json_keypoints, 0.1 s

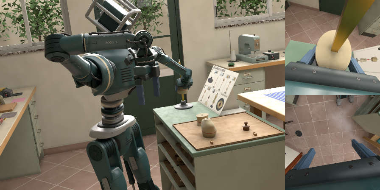R 392 -345 416, 0 0 -100, 0 100 0, 110. L 18 866 139, -47 59 -66, 79 62 -1, 80. Base. Camera 952 -1380 714, -48 85 -24, 88 47 -11
{"right": {"points": [391.7, -344.7, 536.1, 391.8, -409.6, 416.0, 391.8, -279.6, 416.1]}, "left": {"points": [74.7, 794.5, 217.2, 57.9, 896.3, 138.1, -21.1, 834.7, 139.0]}, "base": [0.0, 0.0, 0.000]}

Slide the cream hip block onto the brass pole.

{"right": {"points": [391.6, -344.5, 536.2, 391.6, -409.5, 416.2, 391.7, -279.5, 416.2]}, "left": {"points": [74.6, 795.2, 215.3, 53.6, 893.8, 136.1, -17.5, 838.3, 137.2]}, "base": [-0.2, 0.1, 0.000]}
